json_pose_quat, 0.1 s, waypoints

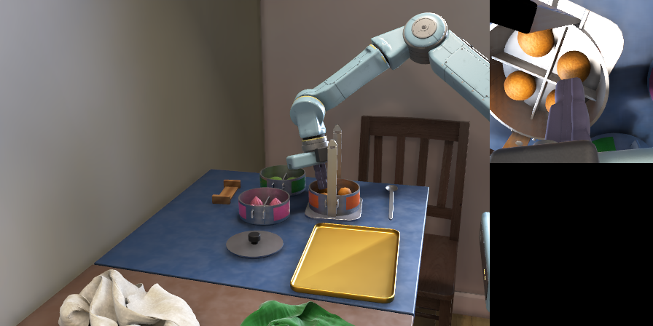R 562 -65 72, -22 19 -96, 76 65 -5, 0. Camera 290 1201 566, 34 -89 -32, -94 -34 -4
{"arm": {"position": [0.562, -0.065, 0.072], "rotation": [0.144, -0.416, -0.897, -0.041], "gripper": 0.000}}

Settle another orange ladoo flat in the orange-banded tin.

{"arm": {"position": [0.562, -0.065, 0.102], "rotation": [0.142, -0.418, -0.896, -0.040]}}
